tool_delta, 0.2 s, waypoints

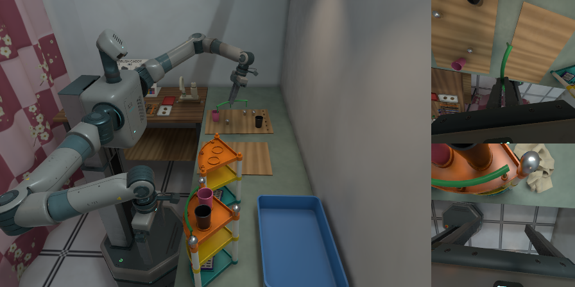R -211 775 546, 0 100 0, -14 0 -99, 128. L 71 762 1475, -32 94 -10, 32 1 -95, 9. Base. Camera 1031, -1 59 81, 100 2 0

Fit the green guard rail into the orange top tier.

R500500500500500500500 L453563499494499484498 B500500500
